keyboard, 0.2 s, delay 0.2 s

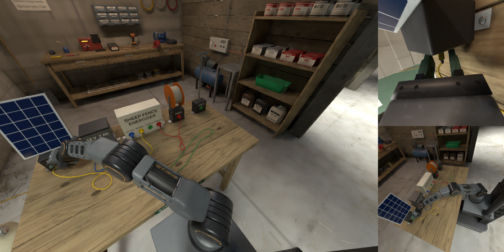R -630 544 335, -77 64 -1, 59 71 39, 32. Base. Camera 601, 0 66 75, 100 0 0

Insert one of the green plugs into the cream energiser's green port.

> d25 r17 s6
